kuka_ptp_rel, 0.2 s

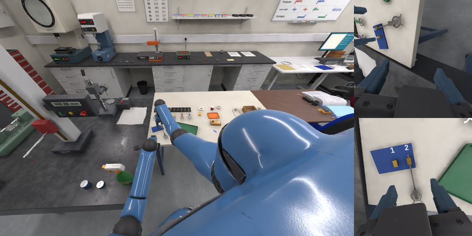R joints 15 45 49 0 -94 3, 665 -369 76, 0 0 -100, -30 -95 0, 70. L joints -46 26 81 -10 -75 -83, 536 -210 103, 48 -27 -83, -63 55 -54, 94. Torso joints 728. Camera 94 -52 807, 55 -45 -71, -63 -77 0

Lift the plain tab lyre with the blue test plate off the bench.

R: PTP_REL {A1 0.00, A2 0.04, A3 0.21, A4 0.00, A5 -0.25, A6 0.00}
L: PTP_REL {A1 0.01, A2 0.05, A3 0.05, A4 0.01, A5 -0.09, A6 -0.03}
SET_torso({t1 -7.4})
